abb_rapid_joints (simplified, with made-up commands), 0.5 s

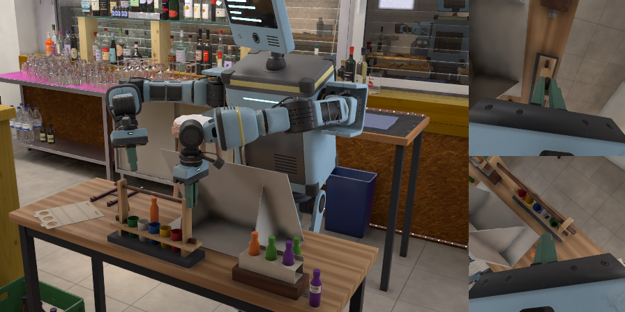R joints 105 67 -88 109 97 -62 -14, 498 -281 235, 30 40 -87, 81 -59 0, 0. L joints 113 0 -106 58 -75 80 -35, 558 -15 193, 0 -1 -100, 100 -2 0, 10. Torso joints 484. Base. Camera 1720 796 791, -82 -48 -31, -50 86 1
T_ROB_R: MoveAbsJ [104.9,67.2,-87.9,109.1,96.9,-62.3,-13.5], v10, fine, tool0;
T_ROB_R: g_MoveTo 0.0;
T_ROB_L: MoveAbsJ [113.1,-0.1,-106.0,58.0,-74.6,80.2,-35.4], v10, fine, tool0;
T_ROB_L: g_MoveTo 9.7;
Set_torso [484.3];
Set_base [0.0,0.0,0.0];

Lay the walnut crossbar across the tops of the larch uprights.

T_ROB_R: g_MoveTo 0.2;
T_ROB_L: MoveAbsJ [113.2,-0.2,-106.1,58.2,-74.8,80.1,-35.0], v10, fine, tool0;
T_ROB_L: g_MoveTo 24.7;
Set_base [0.1,-0.1,0.0];
